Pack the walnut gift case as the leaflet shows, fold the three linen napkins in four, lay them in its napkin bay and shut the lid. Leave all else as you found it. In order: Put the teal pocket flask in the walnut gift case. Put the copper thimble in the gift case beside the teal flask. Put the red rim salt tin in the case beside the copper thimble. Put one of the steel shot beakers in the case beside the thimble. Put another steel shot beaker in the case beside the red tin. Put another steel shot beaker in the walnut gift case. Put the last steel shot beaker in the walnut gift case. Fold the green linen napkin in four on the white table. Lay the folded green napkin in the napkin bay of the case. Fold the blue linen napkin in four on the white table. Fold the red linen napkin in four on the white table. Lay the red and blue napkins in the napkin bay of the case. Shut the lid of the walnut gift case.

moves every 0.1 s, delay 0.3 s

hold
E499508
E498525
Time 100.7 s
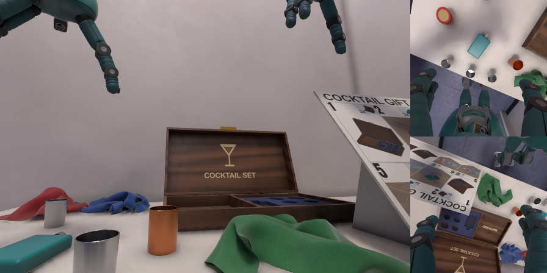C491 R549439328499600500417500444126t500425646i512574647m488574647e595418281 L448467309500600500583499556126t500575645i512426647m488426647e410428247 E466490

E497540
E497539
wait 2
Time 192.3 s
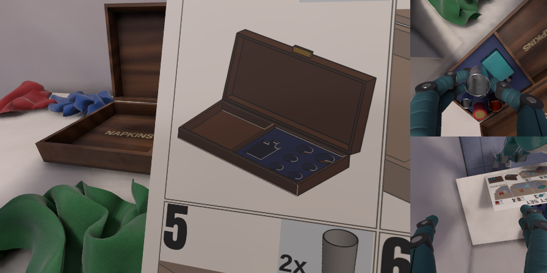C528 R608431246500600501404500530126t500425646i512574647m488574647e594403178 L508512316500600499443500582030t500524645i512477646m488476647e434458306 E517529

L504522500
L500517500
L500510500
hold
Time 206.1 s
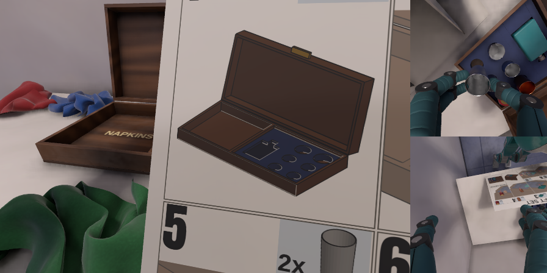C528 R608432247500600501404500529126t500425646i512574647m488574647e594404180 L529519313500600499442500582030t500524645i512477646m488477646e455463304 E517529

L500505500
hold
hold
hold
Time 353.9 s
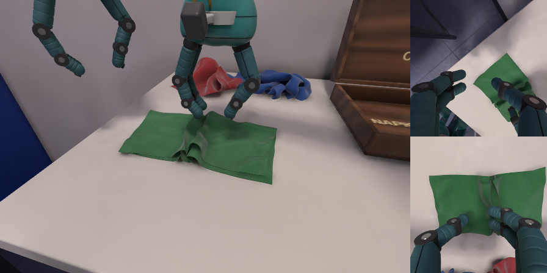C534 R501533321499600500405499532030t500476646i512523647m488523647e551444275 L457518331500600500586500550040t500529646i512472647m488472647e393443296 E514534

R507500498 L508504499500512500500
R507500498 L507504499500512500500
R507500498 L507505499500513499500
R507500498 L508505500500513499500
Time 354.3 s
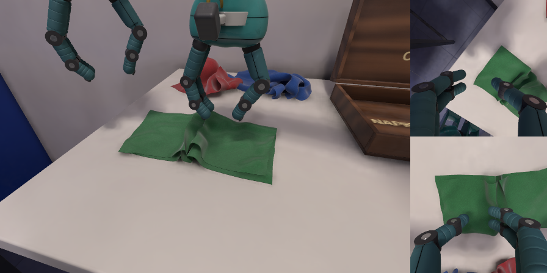C534 R504533320499600500405499532030t500476646i512523647m488523647e554443275 L461520331500600500594500533040t500529646i512472647m488472647e396444298 E514534

R506500498 L508504500500512500500
R506500498 L508504500500512500500
R507500498 L508505499500513500500
R507500498 L508505499500513500500
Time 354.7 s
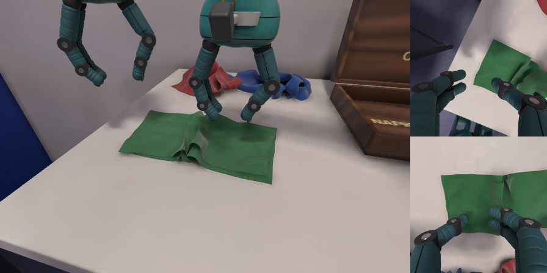C534 R506533319499600500405499532030t500476646i512523647m488523647e556442274 L464522331500600500599500514040t500529646i512472647m488472647e398446300 E514534

R507500498500501500500 L507504500500512500500
R507500498 L508504500500512500500
R507500499 L508505499500513500500
R507501498e502496499 L508505499500513499500
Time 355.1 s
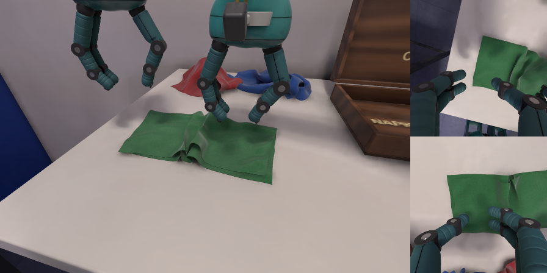C534 R509533318499600500405499532030t500476646i512523647m488523647e559442273 L467524330500600499600500496040t500529646i512472647m488472647e401447301 E514534

R507502498 L508507500500512499500
R506505498 L508513500500509500500e508503504
R506510498 L507519499500506500500
R506512498 L506521499500504500500
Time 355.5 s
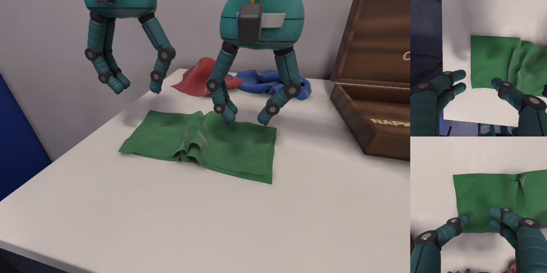C535 R519531316499600500405499531030t500476646i512523647m488523647e568439272 L477525328500600499598500479040t500529646i512472647m488472647e410448299 E514534

R504511498 L503520499
R501511499 L502517500
R500510499 L501515500
R500509500 L500514500
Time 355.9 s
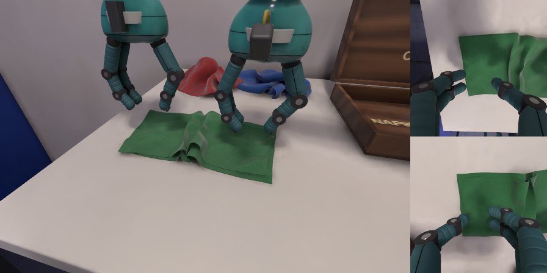C535 R521536315499600500405499531030t500476646i512523647m488523647e570441273 L479533327500600499596500472040t500529646i512472647m488472647e414451301 E514534

R500509500 L500512500
R500508500 L500510500
R500506500 L500508500
R500505500 L500506500
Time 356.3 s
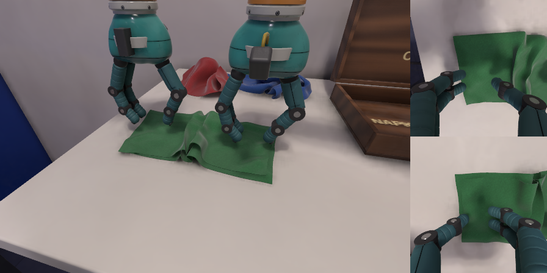C534 R515542317499600500406499533030t500476646i512523647m488523647e562445274 L474541330500600499596500471040t500529646i512472647m488472647e408456305 E514534

R500505500 L500506499
R500505500 L500505500
R500504500 L500504500
R500503500 L500503500
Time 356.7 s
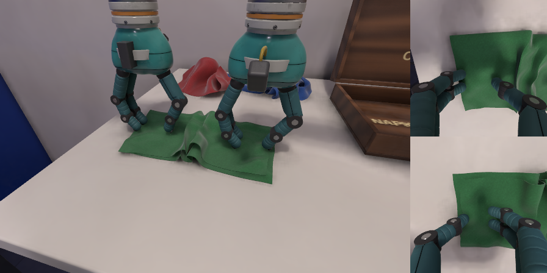C534 R515544317499600500406499533030t500476646i512523647m488523647e562447274 L474544330500600499596500471040t500529646i512472647m488472647e408458306 E514534

hold
Ri500501500 L499503500500500500500
hold
hold
Ri500501500 L498503501500501499500m500499501
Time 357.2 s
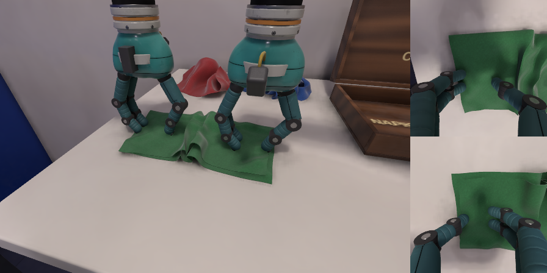C534 R519541315499600500405499531030t500476645i512522647m488523647e567444274 L477541327500600500596500473040t500529646i512472646m488472646e413455302 E514534

L497503502500502499500i500499501
L495503503499503500500m500498501
L494503503499503500500
L494503503500503499500i500497501m500496501
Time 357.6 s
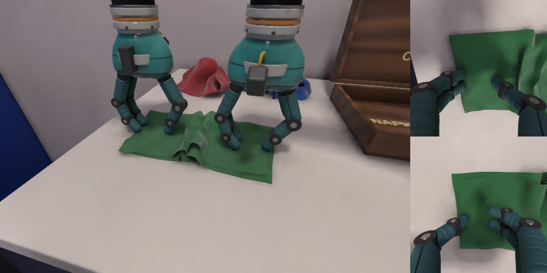C534 R519541315499600500405499531030t500476645i512523647m488523647e567444274 L477541328500600500596500472039t500529646i512473646m488474646e412455302 E514534

L494503503500503499500
L494503503499503500500i500496501
L493503503499503500500m500495501
Rt500500501 L493503503500503500500
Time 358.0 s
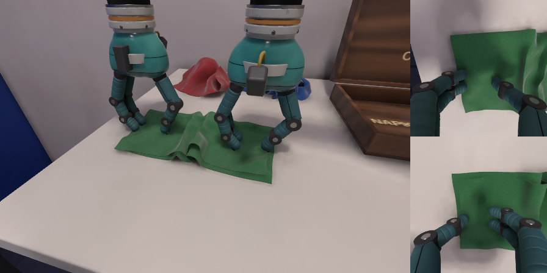C534 R518541315499600500405499531030t500476645i512523646m488523647e567444274 L475541329500600500595500467038t500529646i512474646m488474646e411455302 E514534

L493503503500503500500i500496502
L494503503499503499500i500496502
L494503504499503499500i500496502
L493503504500503500500i500495501m500497501
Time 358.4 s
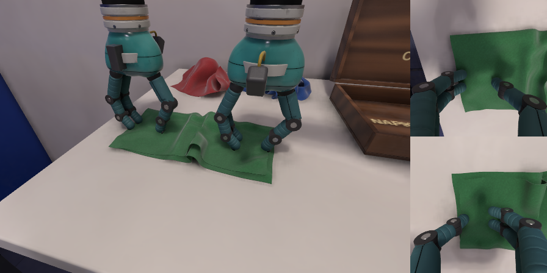C534 R518541315499600500405499531030t500476645i512523646m488523647e567444274 L473541330500600500593501463039t500529646i512473646m488472646e409455301 E514534

Rt500499500 L493503503500503500500
L494503503499503500500i500495501
L495503503m500498501
Ri500499500
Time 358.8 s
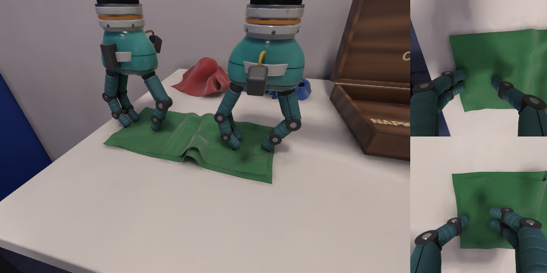C534 R519541315500600500405500531030t500476646i512523647m488523647e567444274 L471541331500600501591500459040t500529646i512472647m488471647e408455300 E514534

Lm500499501
hold
hold
Ri500501500 L499504500t500494500i500505500m500506500
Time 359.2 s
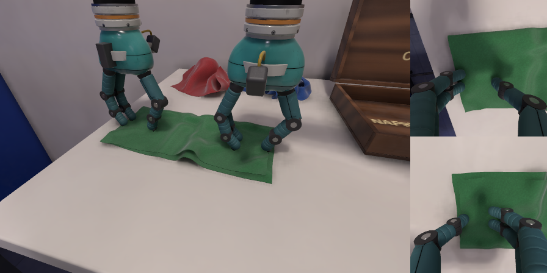C534 R519541315500600500405499531030t500476645i512523646m488523647e567444274 L469541332500600500590500457041t500529646i512471647m488471647e408455300 E514534

Rt500499501 L501504499
L502504498t500494500i500506500m500506500
L503503497499501499500t500494500i500506500m500506500
L504503498t500494500i500505500m500506500
L504503498t500494500i500505500m500506500
L503503498t500494500i500505500m500505500
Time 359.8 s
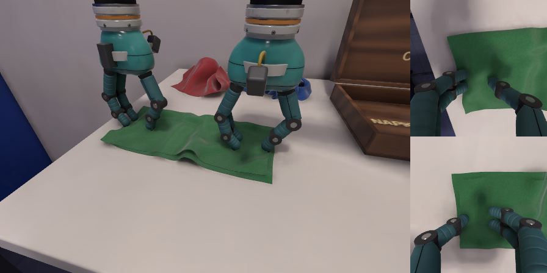C534 R519545312500600500405500530030t500476646i512523646m488523647e567447272 L470544328500600500590500457028t500522646i512477647m488477647e408458296 E514534

L503503498t500494500i500505500m500505500
Rt500499500 L503503498500500500500t500494500i500504500m500505500
L503503498t500494499i500504500m500505500
L503503499t500494499i500504500m500504500
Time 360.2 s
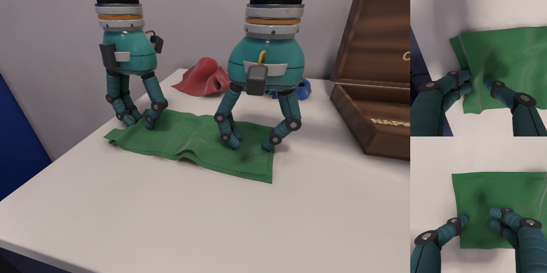C534 R519545312500600500405500530030t500476646i512523646m488523647e567447272 L472544327500600500590500457014t500514646i512483646m488484646e409459297 E514534

L503503499t500495500i500504500m500505500
L503503498t500495500i500504500
L503503498t500495500i500504500m500504500
L504503498t500494500i500505500m500505500
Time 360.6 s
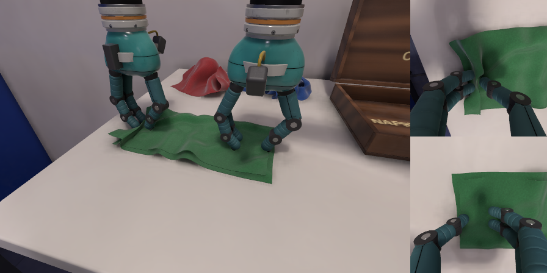C534 R518541315500600500405500531030t500476645i512523646m488523647e567444274 L473541330500600500590500456003t500508645i512487646m488488646e410455301 E514534

L503504498t500499500m500501500
L502504498t500497498i500502499m500502499
Lt500488494i500509496m500510496
Lt500479489i500516493m500517493
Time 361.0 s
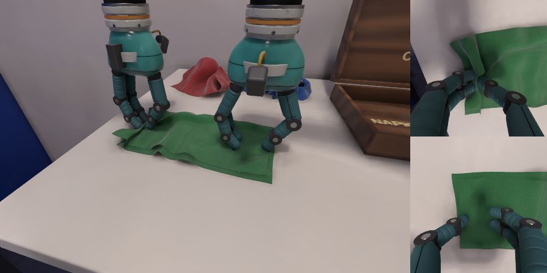C534 R519545312500600500405499530030t500476645i512523646m488523647e567447272 L474544326500600500590500457001t500506647i512488648m488489648e411459297 E514534

Lt500474485i500520491m500521491
hold
Lm500520491
hold
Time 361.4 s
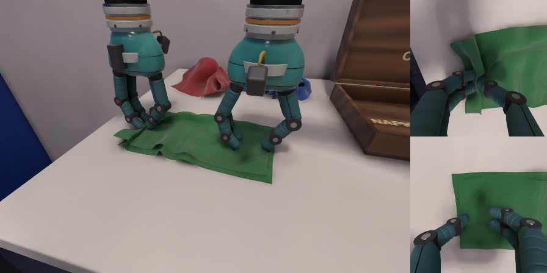C534 R519545312500600500405499530030t500476645i512523646m488523647e567447272 L474544326500600500590500457000t500505646i512488647m488490647e411459297 E514534

Ri500500501
R500502500
R500499500 L499502500
R501496500t500500501 L498499500
R501492500 L498496501
R500489500t500501500i500500499 L497494501
R500489500e498491498 L497493501i500520491
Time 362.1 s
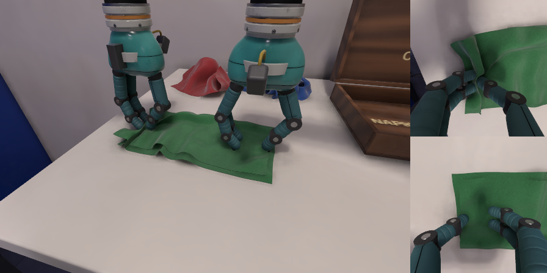C534 R515544317499600500406499533031t500475646i512523647m488523647e562447274 L470544332500600500589500454000t500505646i512488647m488490647e406458305 E514534

R501489500 L497493501t500475485
R503488499 L498493501
R506487498 L499493501
R508486496 L501493500e501493500
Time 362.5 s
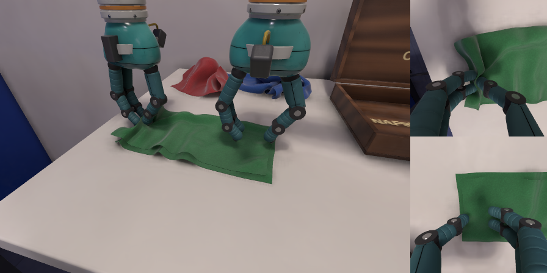C534 R515539317499600500406499533030t500476646i512523646m488523647e563443273 L469541332500600500589500454000t500505646i512489647m488491647e405457304 E514534

R510485495 L501493500
R511485496 L501493500
R512485496 L500492500
R512486495 L500493500
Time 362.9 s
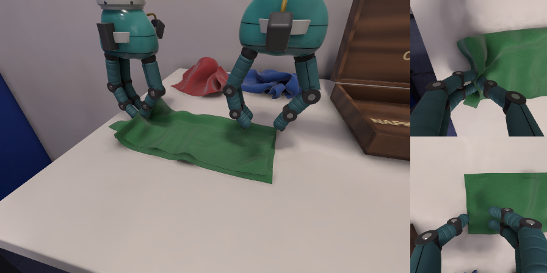C534 R518533315499600500406499533030t500476646i512523646m488523647e567439271 L469538332500600500589500454000t500505646i512489647m488491647e405454304 E514534

R511486496 L501493500
R508489497e505490494 L501495500
R505493498e502493496 L501497500
R502497499
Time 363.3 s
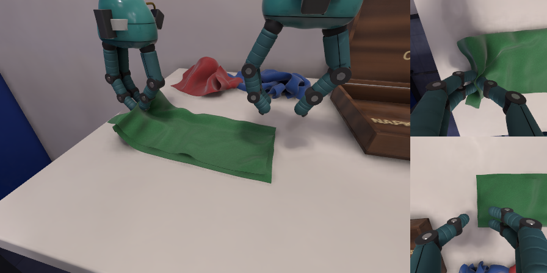C534 R527525311499600500405499531030t500476646i512523646m488523647e577433266 L473533329500600500590500456000t500505646i512489647m488491647e408451299 E514534

L500500500
hold
hold
hold
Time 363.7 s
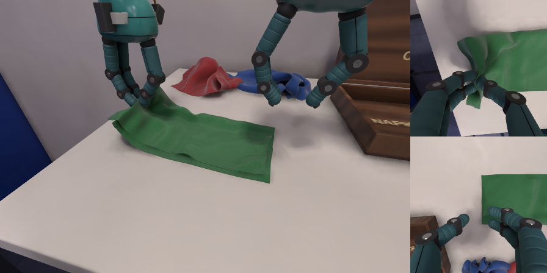C534 R524524313499600500406499533030t500476646i512523646m488523647e573432266 L470533332500600500589500454000t500505646i512489646m488491647e404452304 E514534

hold
R503499498 L501500500
R507497497 L502499499500499501500
R513493494 L505497498501499502500
R518489491 L507495497501499503500
R524486487 L509494497502499504500
R529484485e523486480 L510493497502499504500
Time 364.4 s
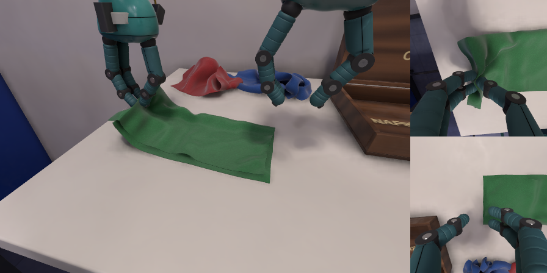C534 R526523312499600500406499533030t500476646i512523646m488523647e576431264 L470533332499600500589501455000t500505646i512489647m488491647e406452304 E514534

R531482484 L511493496502498504500
R531481484 L511492496502498504500
R531483484499500499500 L512492495502498505500
R530484485 L512493496502498505500
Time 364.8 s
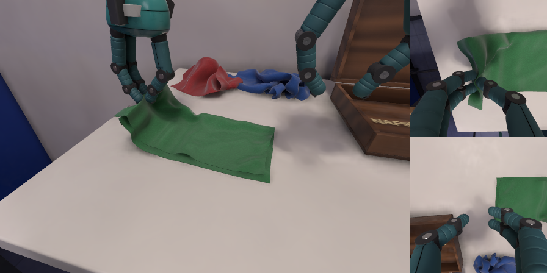C534 R537516306499600501405499533030t500476646i512523646m488523647e586425255 L474530331494600503590507457000t500505646i512489647m488491647e411450305 E514534

R528487486 L512495496502498505500
R527490486e519495476 L512498496502497504500
R526491486e517496477 L512498496502497504500
R525491486e516497477 L512498495501497504500
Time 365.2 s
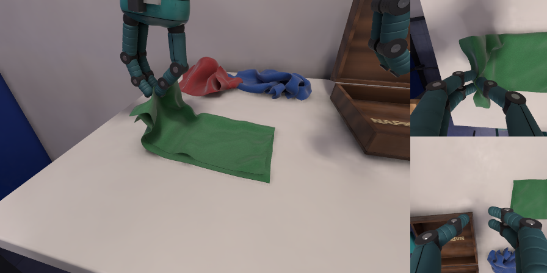C534 R554508297499600500405499531030t500476646i512523646m488523647e602422244 L482525326487599506591514462000t500505646i512489647m488491647e422446302 E514534

R525492486 L512499495501497504500
R525492487 L513498496502497504500
R524493487 L513499495502497505500
R522493489 L514500495502497505500
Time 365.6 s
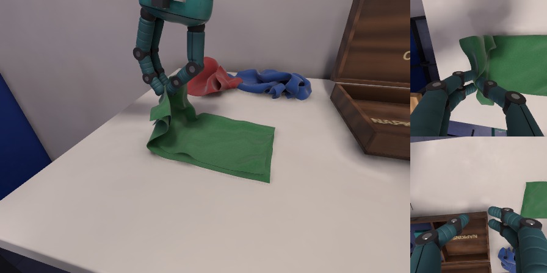C534 R565504290499600500405499531030t500476646i512523646m488523647e609421233 L487525324480598507592521466000t500505646i512489647m488491647e430445303 E514534

R518493492 L516502494502497506500
R513495495 L516503494502497507500
R509496497 L515504495501497506500
R506497498 L514505496501497505500
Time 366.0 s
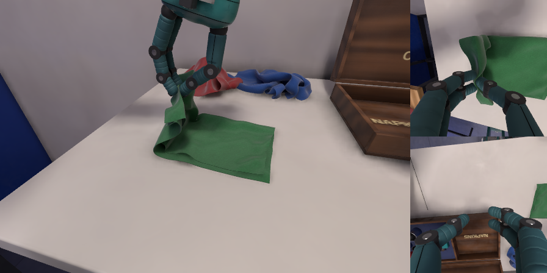C534 R571502286499600500405499533030t500476646i512523646m488523647e609423225 L489526325473596509591528469000t500505646i512489647m488491647e437447307 E514534

R505497499 L513505496502497505500
R505497499 L513505495502497506500
R504498499 L513506495502498506500
R503499499 L513507495501498505500
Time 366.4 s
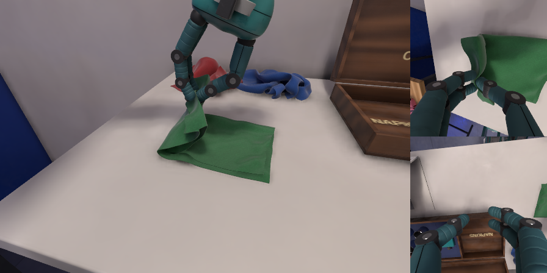C535 R582498285499600500405499530030t500476646i512523646m488523647e619422223 L502526320464593509590537476000t500504646i512489647m488491647e454447303 E514534

R502499500 L512508496501498505500
R501499500 L511508496501498505500
L511509496501498504500
L511509496501498504500
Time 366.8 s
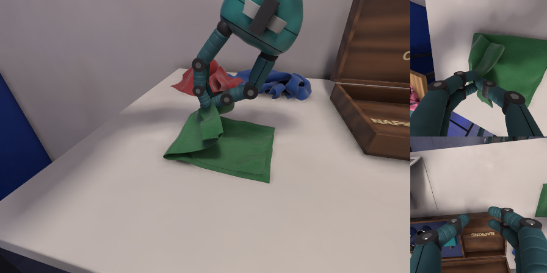C535 R583498285499600500405499530030t500476646i512523646m488523647e620422222 L507528318456589509587545480000t500503645i512491646m488491646e465451301 E514534

L510509497501498504500
L509508497501499504500
L508509498501499503500
L507509498501499503500
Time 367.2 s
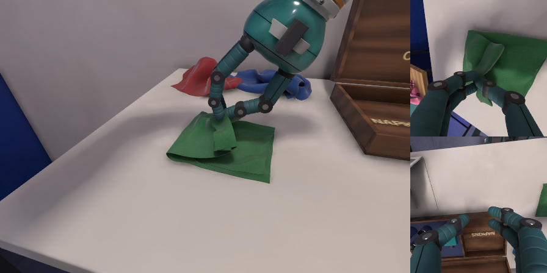C534 R576499285499600500405499533030t500476646i512523646m488523647e611424221 L506534318450586510584551482000t500503645i512491646m488491646e467457301 E514534

L507508498501499502500
L507507498501499502500
L505507499
L504506499500499501500
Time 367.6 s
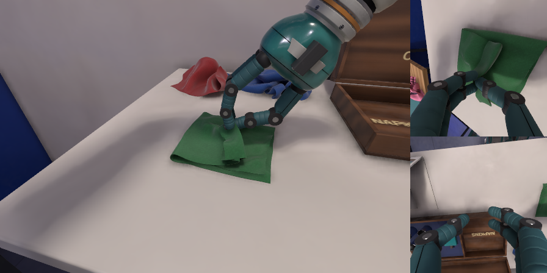C534 R576499285499600500405500533030t500476646i512523646m488523647e611424221 L509537317446583510582555484000t500503645i512491646m488491646e473461298 E514534

L502503499
hold
hold
hold
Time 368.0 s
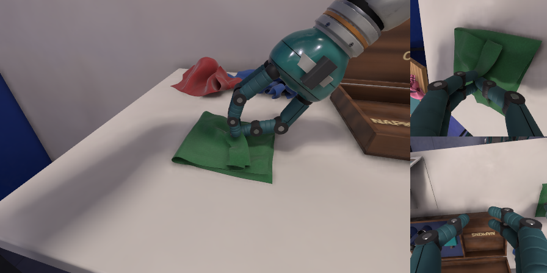C535 R584497285499600500405500530030t500476646i512523646m488523647e620422222 L517538315444582509581557487000t500503645i512491646m488491646e483462294 E514534

L502500501
L503500501
L504501500
L504501500
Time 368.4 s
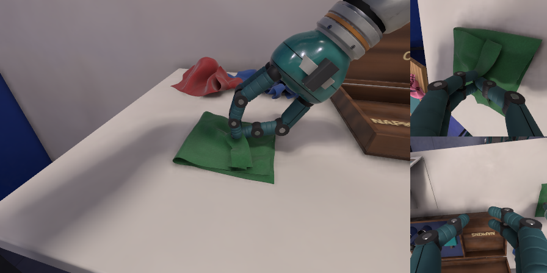C534 R576499285499600500405499533030t500476646i512523646m488523647e611424221 L511540317444582510581557486000t500503645i512491646m488491646e476464296 E514534

L502500500
hold
hold
hold
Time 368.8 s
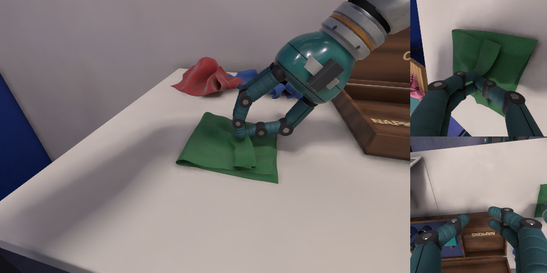C534 R576499285499600500405499533030t500476646i512523646m488523647e611424221 L512540317444582510581557486000t500503645i512491646m488491646e477465295 E514534

hold
Lt500481488i500514493m500515492
Lt500499496i500501498m500501497
Lt500520500i500485500m500485500
Lt500522501i500480501m500479501
Lt500526502i500480502m500480502
Lt500514501i500490501m500489501
Li500496500m500496500
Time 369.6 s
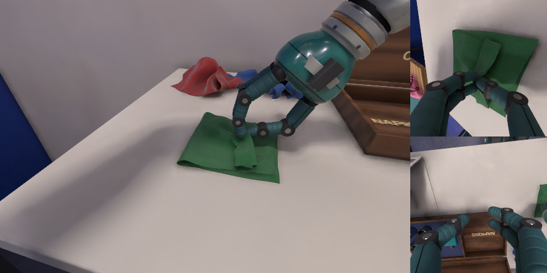C534 R576499285499600500405499533030t500476646i512523646m488523647e611424221 L512540317444582510581557486011t500513644i512484646m488485646e477465295 E514534

Lt500501500
hold
L499499500
hold
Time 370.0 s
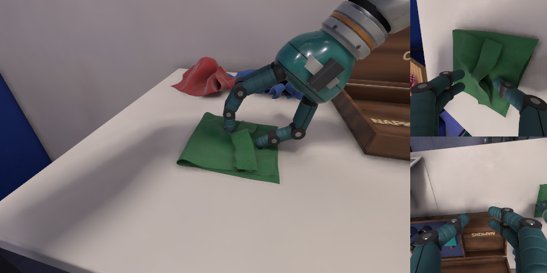C534 R576499285499600500405499533030t500476646i512523646m488523647e611424221 L512540317444582510581557486044t500531646i512470647m488470647e477465295 E514534

L499498500
hold
L499499500
L499499500
L499499501
